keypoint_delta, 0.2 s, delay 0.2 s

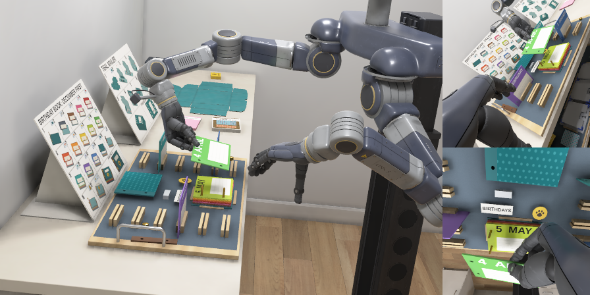R -29 602 1687, 79 30 -54, -17 95 28, 0, tips 15 42 123, 16 53 125, 6 45 63, -11 42 55, -22 42 51. L 171 557 1342, -18 97 18, 70 26 -67, 96, tips 15 12 123, 21 -106 124, 4 -106 125, -13 -107 122, -28 -104 102. Base. Camera 763, 2 34 94, 100 -7 0

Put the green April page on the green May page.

R513575519502456493511465496t503523489i505477489m500499500r500500500l500500500 L500500500 B500500500
